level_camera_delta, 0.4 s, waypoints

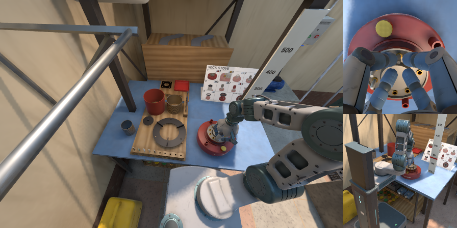R 293 642 320, 0 100 0, -67 0 75, 19, tips 0 -19 158, 19 0 157, 0 19 158, -19 0 158. Base. Head 7 53. Camera 793, 0 79 61, 100 0 0

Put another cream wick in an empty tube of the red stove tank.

R431462491500500500499t500499500i501500500m500500500r499500500
